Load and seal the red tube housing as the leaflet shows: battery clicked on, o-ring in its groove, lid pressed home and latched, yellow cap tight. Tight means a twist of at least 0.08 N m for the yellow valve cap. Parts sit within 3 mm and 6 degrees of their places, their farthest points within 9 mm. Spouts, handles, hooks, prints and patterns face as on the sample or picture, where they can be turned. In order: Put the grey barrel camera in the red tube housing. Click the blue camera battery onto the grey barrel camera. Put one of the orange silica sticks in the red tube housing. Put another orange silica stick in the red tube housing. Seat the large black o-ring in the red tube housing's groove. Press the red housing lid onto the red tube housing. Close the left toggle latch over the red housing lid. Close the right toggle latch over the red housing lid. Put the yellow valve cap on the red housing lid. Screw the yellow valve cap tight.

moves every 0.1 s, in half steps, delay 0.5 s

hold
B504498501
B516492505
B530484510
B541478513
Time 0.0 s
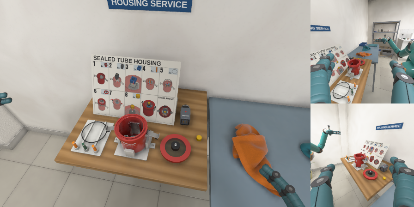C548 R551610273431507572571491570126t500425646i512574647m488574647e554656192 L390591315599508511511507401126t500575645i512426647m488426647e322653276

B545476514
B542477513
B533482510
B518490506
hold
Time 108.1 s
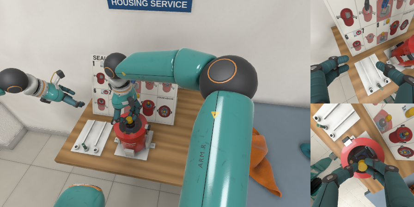C548 R472632346500600500578500563014t500483645i512513646m488514645e530552304 L416630368536582544577500437060t500540638i512462639m488462639e334570301

R500504500499616498500
R500504500500616500500
R500506500500616500500e472474486
R500506500498616501500
R500506500498616501500
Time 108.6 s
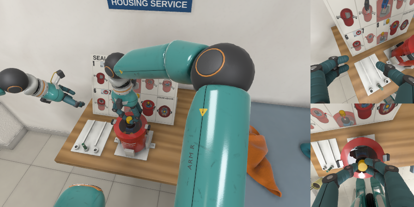C548 R472632347500600500593500462014t500483645i512513646m488514645e525545301 L416630368536582544577500437060t500540638i512462639m488462639e334570301

R500506500497616500500e459476486
R500506500499616498500
R499506498499614498500
R500506500500612500500e475488491
R500506500500612500500e492498499
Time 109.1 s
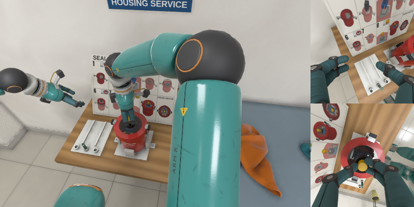C548 R473632347499600500501500400014t500483645i512513646m488515645e517538297 L416630368536582544577500437060t500540638i512462639m488462639e334570301

R500506500500612500500e497502502
R500506500500610500500e496498498
R500506500498610501500
R500506500498578501500e485496497
R500506500499536498500
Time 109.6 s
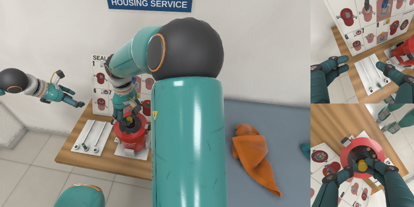C548 R473632347500600500420500440014t500483645i512513646m488514645e509533294 L416630368536582544577500437060t500540638i512462639m488462639e334570301

hold
hold
R500504500500502500500t500514494i500488495m500492498
R500504500500504500500t500506498i500494498m500496499e509506505
R500504500500500500500t500499500i500501500m500501500e513508507
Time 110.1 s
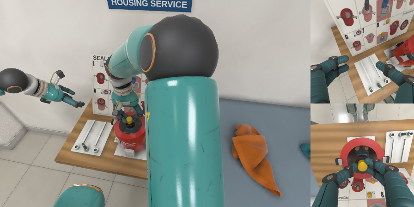C548 R473632346499600501402499521014t500483645i512513646m488514645e507532293 L416630368536582544577500437060t500540638i512462639m488462639e334570301

R500504500500488500500t500498500i500502500m500502500e519512511
R501504502500448500500t500497500i500503500m500503500e541522517
R501504502500406500500t500497500i500504500m500504500
R502500503500386500500t500497500m500504500
R501500502500382500500t500499500m500502500
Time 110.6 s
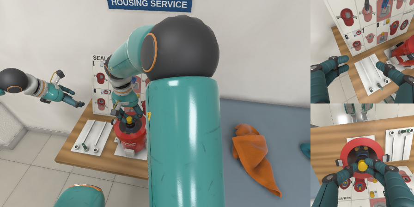C548 R473632346500600501403500525015t500482645i512513647m488515646e507532293 L416630368536582544577500437060t500540638i512462639m488462639e334570301

R498500501501382502500
R498500501501382502500i500504500m500501500
R498500501500384500500t500499500
R498500501500384500500m500502501
R498500501500382500500
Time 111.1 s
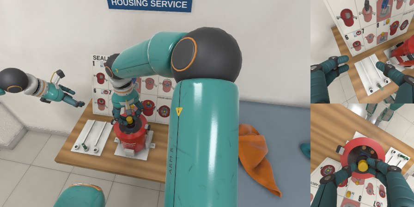C548 R473632347500600500410500457024t500478645i512518647m488519646e516538297 L416630368536582544577500437060t500540638i512462639m488462639e334570301

R499502498500382500500e517522509
R499500498501382502500
R499500498501382502500
R500498500502382499500
R499502498502382499500e506520508
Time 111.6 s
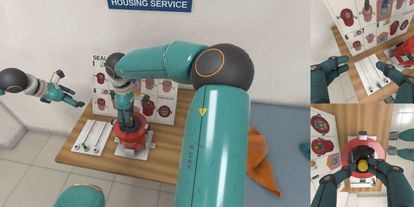C548 R472632347500600499508499400027t500477645i512522647m488521646e526547302 L416630368536582544577500437060t500540638i512462639m488462639e334570301

R499502498500382500500
R500500500500382500500
R502502499500382500500
R502500499501382502500e511518504
R502500499500382500500
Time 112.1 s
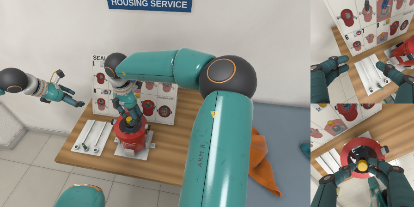C548 R472632347500600500587499451028t500477645i512522647m488522647e530553304 L416630368536582544577500437060t500540638i512462639m488462639e334570301

R502500499500382500500
R500502500500382500500
R500502500500382500500e507512502
R502500499500382500500
R502500499500382500500
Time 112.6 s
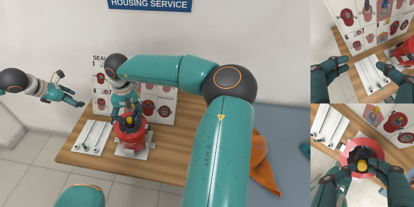C548 R472632346501600500577500564028t500477645i512522647m488522647e533559305 L416630368536582544577500437060t500540638i512462639m488462639e334570301

R502500499500382500500
R501500502500390500500
R501500502500432500500
R500502500500474500500
hold
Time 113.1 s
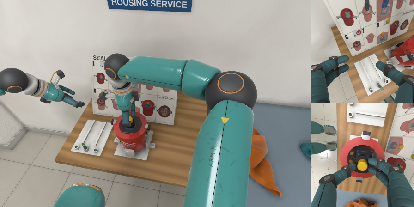C548 R472632346500600500490500599028t500477645i512522647m488522647e535563306 L416630368536582544577500437060t500540638i512462639m488462639e334570301

hold
R500500500500504500500t500504500i500495500m500496500
R500500500500506500500t500510500i500489500m500495500e499492498
R500500500500506500500t500510500i500495500m500495500
R500500500500508500500t500505500i500494500m500495500
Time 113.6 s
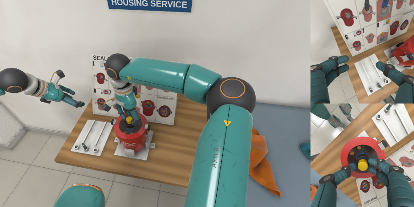C548 R473632346500600500432500573028t500477645i512522647m488522647e536567307 L416630368536582544577500437060t500540638i512462639m488462639e334570301

R500500500500516500500t500499500i500500499m500495500
R498500501500532500500i500499499m500495500
R498500501500566500500t500509497i500493497m500496498
R499500498500596500500t500516494i500489496m500494497
R499500498500610500500i500490497m500494497e494480495
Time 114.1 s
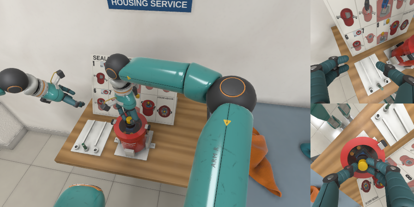C548 R473632346500600500435500576017t500483646i512517648m488517647e536566307 L416630368536582544577500437060t500540638i512462639m488462639e334570301

R498500501500614500500
R497500502500616500500i500489496m500493497
R498500504500616500500t500516494i500488496m500492497
R498500504500614500500t500517492i500487495m500490496e491478495
R500500503500614500500t500518492
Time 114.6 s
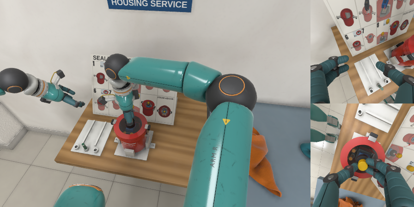C548 R473632346501600500486500599015t500484646i512516647m488515646e536565307 L416630368536582544577500437060t500540638i512462639m488462639e334570301

R500500503500616500500
R501500504500616500500e491478495
R501500504500616500500
R501500504500614500500
R504500505500614500500
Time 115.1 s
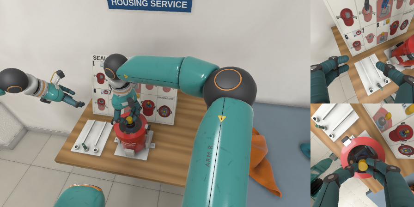C548 R472632346501600500579500561014t500484646i512516647m488514646e533560306 L416630368536582544577500437060t500540638i512462639m488462639e334570301

R504500505500616500500e485474491
R504500502500616500500
R504500502500614500500
R504500502499614498500
R503500500497616500500e479472489
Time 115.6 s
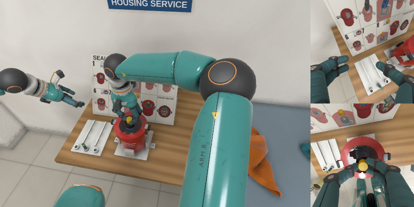C548 R472633346500600499592500460014t500484646i512516647m488514646e530554304 L416630368536582544577500437060t500540638i512462639m488462639e334571301

R504500499498616501500
R504502499500614500500
R503502498499614498500
R502500496499614498500
R502502496500614500500
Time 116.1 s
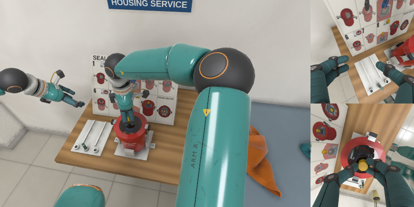C548 R472633347500600500510500400014t500484646i512516647m488514646e527548302 L416630368536582544577500437060t500540638i512462639m488462639e334570301

R500502497498614501500
R499502496498614501500e462472484
R499502496499608498500
R498502497499568498500
R499500498500524500500
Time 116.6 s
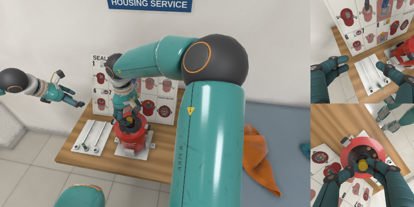C548 R473633347500600500418500443014t500484645i512516647m488514646e521541299 L416630368536582544577500437060t500540638i512462639m488462639e334570301

hold
hold
R499502498500502500500t500511496i500491498m500494498
R499502498500506500500t500504498i500497499m500498499
R499502498500502500500t500499500i500501500m500501500
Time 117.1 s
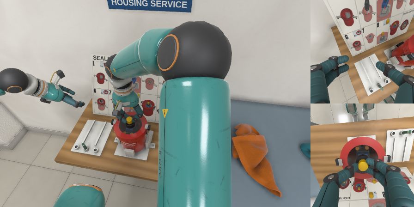C548 R473633347500600501403500523014t500484645i512516647m488514646e512535295 L416630368536582544577500437060t500540638i512462639m488462639e334570301

R497502500500488500500t500498500i500502500m500502500
R499502498500448500500t500497500i500503500m500503500
R500500500500408500500t500496500i500504500m500505500
R501500502500388500500t500495500i500504500m500506500
R500500503500386500500
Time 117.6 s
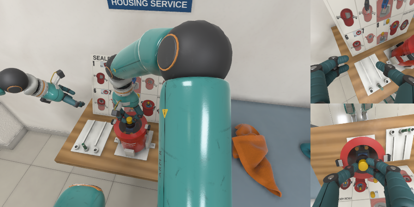C548 R473632347500600501403499525015t500484646i512517647m488515646e512534295 L416630368536582544577500437060t500540638i512462639m488462639e334570301

R500500503500386500500t500498500
R500498503500386500500
R500498503501386502500
R498500501501386502500e520522510
R498500501503386500500
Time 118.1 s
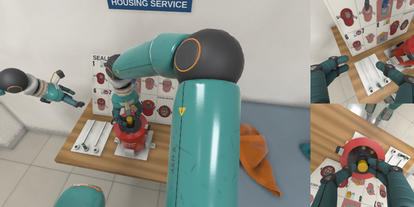C548 R473633347499600500409500458026t500478646i512521647m488520646e517538298 L416630368536582544577500437060t500540638i512462639m488462639e334570301

R497500500502386499500
R497498500500386500500
R499500498500386500500
R500502500500384500500e512520506
R500502500500384500500
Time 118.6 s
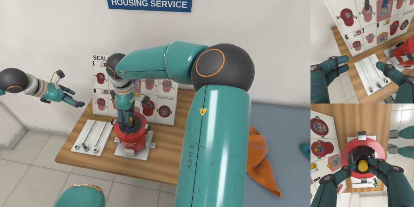C548 R472633347499600499492499400029t500477646i512522647m488522646e525546301 L416630368536582544577500437060t500540638i512462639m488462639e334570301

R499500498501386502500
R500502497500386500500
R502500499502386499500e509518505
R500500500500386500500
R500500497500386500500
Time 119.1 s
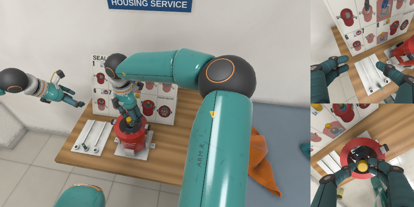C548 R472633347500600499583499444029t500477646i512522647m488523646e529553304 L416630368536582544577500437060t500540638i512462639m488462639e334570301

R502500499501386502500e510516503
R502498499501384502500
R502500499500384500500
R502502499502386499500
R500500500500386500500e505514504
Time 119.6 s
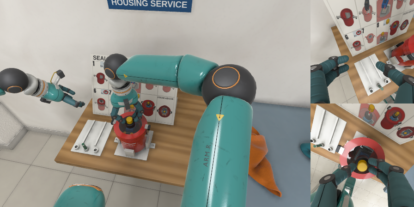C548 R472633346501600500589500545029t500477646i512522647m488523646e532558306 L416630368536582544577500437060t500540638i512462639m488462639e334570301

R501500502500386500500
R501500502500394500500
R500500500500432500500
hold
R500500500500496500500
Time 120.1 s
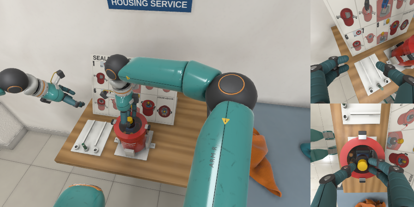C548 R472633346500600501504499600029t500477646i512522647m488523646e535564306 L416630368536582544577500437060t500540638i512462639m488462639e334570301

R500500500
Rt500505500i500495500m500497501
R500500500500502500500t500506500i500494500m500489501
R500500500500504500500m500489500
R500500500500506500500t500506500i500494500m500494500
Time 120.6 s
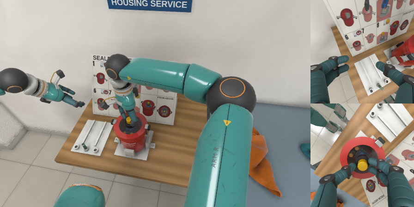C548 R473633346500600500445500584029t500477646i512522647m488523646e536567307 L416630368536582544577500437060t500540638i512462639m488462639e334570301

R500500500500508500500t500501499i500494499m500496499
R500500500500518500500t500507497i500495498m500495498
R500500500500532500500t500512495i500492496m500490496
R499500498500566500500t500513495m500490496e495484496
R499500498500600500500i500492497
R497500500500614500500
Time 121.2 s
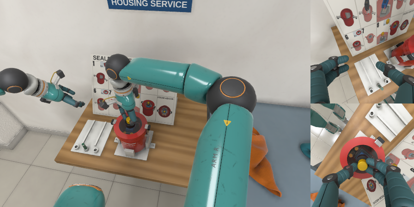C548 R473633346500600500449500586017t500482646i512516647m488515647e536567307 L416630368536582544577500437060t500540638i512462639m488462639e334570301

R498500501500618500500t500513495i500491497
R497498502500620500500t500514495i500490497m500489496e489478496
R497498502500618500500t500516493i500489496m500488495
R498500504498618501500t500517493i500489496
R498500504500620500500e489478496
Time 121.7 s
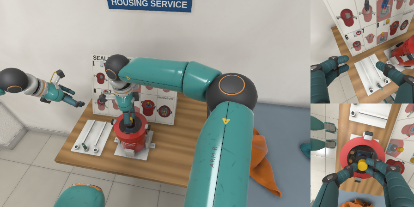C548 R472633346500600500514500599015t500483645i512516646m488513647e535563306 L416630368536582544577500437060t500540638i512462639m488462639e334570301

R500500503500620500500t500516493
R500500503500618500500
R501498504500618500500e488476491
R501500504500618500500
R501500504500618500500
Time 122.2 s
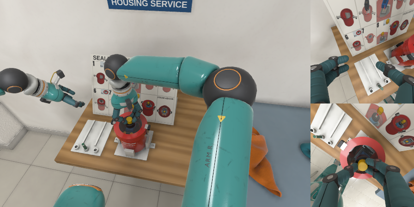C548 R472633346500600499591500542014t500483645i512515646m488513646e533560306 L416630368536582544577500437060t500540638i512462639m488462639e334570301

R502500503500620500500e487476493
R502500503500620500500
R504500502500618500500
R504500502500618500500e480470488
R504500502500618500500
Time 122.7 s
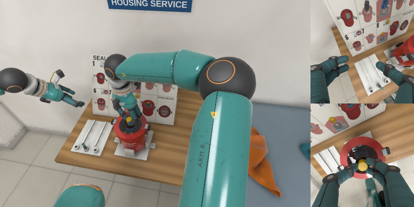C548 R472633346500600499572499431014t500483645i512515646m488513646e529553304 L416630368536582544577500437060t500540638i512462639m488462639e334570301

R504500499499618498500
R504500499497620500500
R503500498498618501500
R502500496500618500500e469468483
R502500496499618498500
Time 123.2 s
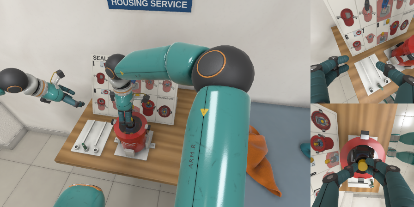C548 R472633347499600500482500402014t500483645i512515646m488513647e526547302 L416630368536582544577500437060t500540638i512462639m488462639e334570301

R499500498499612498500m500486495
R498500501500572500500i500492497m500483494
hold
Ri500497499m500481493
hold
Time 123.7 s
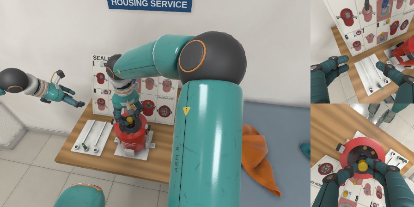C548 R473633346500600500402500481014t500484645i512513646m488516647e517538297 L416630368536582544577500437060t500540638i512462639m488462639e334570301

hold
Rt500514494m500482493
Rt500507497i500499499m500491497
R501500504500498500500t500499500i500501500m500500501
R501500504500496500500t500498500i500502500m500502500
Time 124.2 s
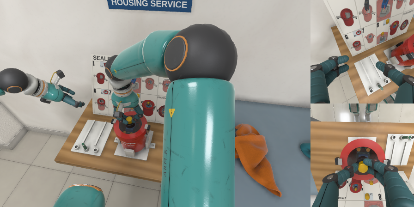C548 R473633346500600500401500512013t500484645i512510645m488517647e514536296 L416630368536582544577500437060t500540638i512462639m488462639e334570301

R501498504500496500500t500497500i500503500m500503500
R501484504t500497500i500504500m500504500
R505464504503498500500t500492500i500513500m500508499
R520452497512498503500t500491500i500517500m500509499
R539454488519500505500i500514500m500507499e554458453
R554464481526500508500i500507501e581468445
R562478479532500508500m500501500e596478441 Le501498502
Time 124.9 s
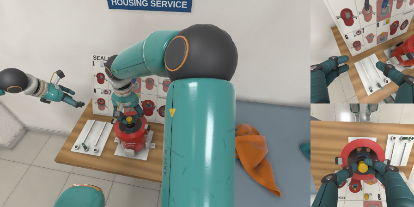C548 R473632346500600500401500511019t500481645i512514646m488520648e514536296 L416630368536582544577500437060t500540638i512462639m488462639e334570301

R565488480533500510500e600490440
R561474483536498510500t500499500e594490429
R560490479530500510500e586508441
R552492482526500508500e580516446
R540486489522500506500e563516454
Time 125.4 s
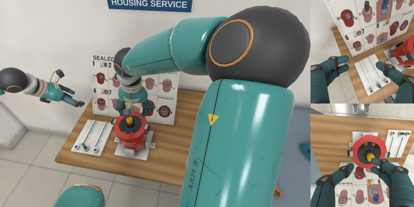C548 R482622344495599516401493510040t500472645i512529646m488528647e525528286 L416630368536582544577500437060t500540638i512462639m488462639e334570301

R527492492515500503500e545518470
R514500495e522510486
hold
hold
hold
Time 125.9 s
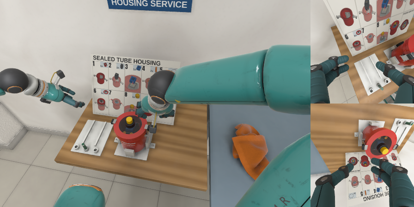C548 R498617340486588545402482506040t500471645i512528647m488528647e553529268 L416630368536582544577500437060t500540638i512462639m488462639e334569301

hold
hold
hold
hold
hold
